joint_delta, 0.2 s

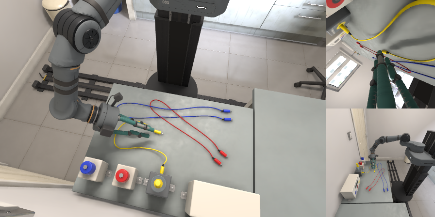R joints 37 -16 94 52 -104 -90 145, 570 -3 49, -10 83 -55, 9 -55 -83, 26. Torso joints 866. Base. Camera 769 105 722, -41 -9 -91, -22 97 0

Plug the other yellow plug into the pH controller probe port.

R487521524450488459524500 B500500500
